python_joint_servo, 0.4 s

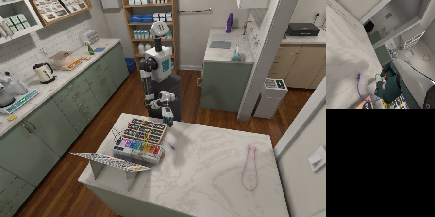R joints 19 20 116 -16 -87 14, 495 -416 1037, 16 -42 -89, 88 -34 33, 5, tips 18 32 107, 18 62 108, 7 43 74, -10 40 66, -22 39 60. Torso joints 366. Base. Camera 1056 -900 1898, -57 46 -68, 69 71 -9
arm.servo_j([0.339, 0.340, 2.026, -0.287, -1.515, 0.237])
arm.gripper.move(0.005)
arm.move_thumb(0.018, 0.032, 0.107)
arm.move_index(0.018, 0.062, 0.108)
arm.move_middle(0.007, 0.043, 0.074)
arm.move_ring(-0.010, 0.040, 0.066)
arm.move_little(-0.022, 0.039, 0.060)
torso.move(0.366)
base.move(0.000, 0.000, 0.000)

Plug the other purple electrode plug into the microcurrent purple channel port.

arm.servo_j([0.412, 0.305, 1.920, -0.328, -1.580, 0.378])
arm.move_index(0.018, 0.061, 0.108)
arm.move_middle(0.007, 0.043, 0.073)
arm.move_little(-0.021, 0.039, 0.059)
